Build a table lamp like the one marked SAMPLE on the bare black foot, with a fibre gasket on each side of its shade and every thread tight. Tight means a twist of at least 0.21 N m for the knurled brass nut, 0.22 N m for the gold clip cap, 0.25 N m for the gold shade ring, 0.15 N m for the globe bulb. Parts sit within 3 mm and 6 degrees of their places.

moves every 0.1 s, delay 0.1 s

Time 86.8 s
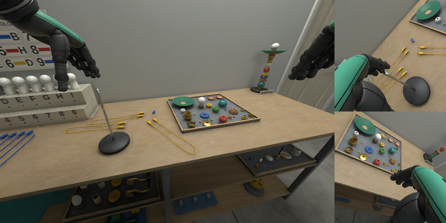C530 R565514300500600500509500600096t515488623i521606624m504606625r487607622l472604602e611492209 L442516325500600501493501400096t515512623i521394624m504394625r487393622l472396602e385515257 E505510

hold
R500496499 L500495499e501502503
R500487497501500500500e498486494 L500486497501500500500e504501507
R499477496e496474491 L500477496e507496509
R499472496e494467491 L500472497501500500500e509491509
R500473498e494468494 L500474498e511490508
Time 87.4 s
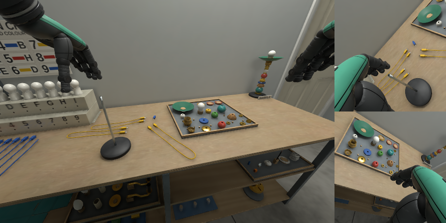C527 R566515303500600501509499600096t515488623i521606624m504606625r487607622l472604602e610491210 L442515329501600502492502400096t515512623i521394624m504394625r487393622l472396602e388522265 E505510

R500478501e496471495 L500479501e509490506
R501482503e497473496 L500482502e508489504
R501484503e497473497 L501484502e509491504
R500488502e498474498 L501489502499500500500e509494503
R500496502499500500500e500483499 L500497503e508501504
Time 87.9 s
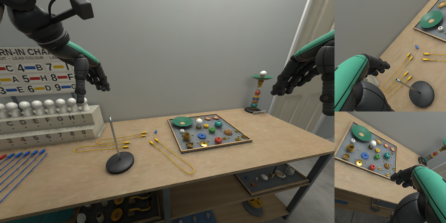C523 R567521312501600501509499600096t515488623i521606624m504606625r487607622l472604602e609492215 L443522337501600501492501400096t515512623i521394624m504394625r487393622l472396602e393533276 E505510

Le505505503
hold
R500499501
hold
hold
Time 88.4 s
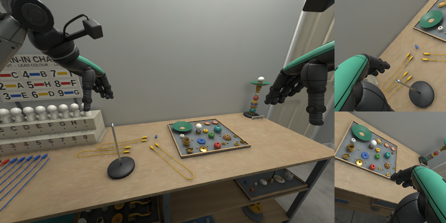C523 R567524313500600500509500600096t515488623i521606624m504606625r487607622l472604602e609493217 L444525339501600501492501400096t515512623i521394624m504394625r487393622l472396602e395537277 E505510

B502498505
B507494514
B514489525
B520484536
B525480546
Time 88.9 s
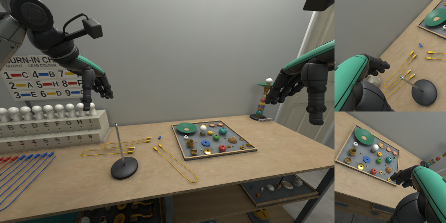C522 R567523313501600500509500600096t515488623i521606624m504606625r487607622l472604602e608493215 L444524339501600501492501400096t515512623i521394624m504394625r487393622l472396602e395537279 E505510

B529477554
B534474562
B537472568
B539471572
B541470574
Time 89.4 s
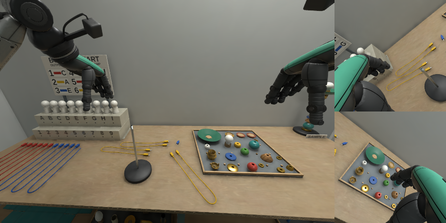C522 R567523313500600500509500600096t515488623i521606624m504606625r487607622l472604602e608493217 L443524339500600501492501400096t515512623i521394624m504394625r487393622l472396602e395537278 E505510

B542469575
B541469574
B539471571
B536473566
B532475560
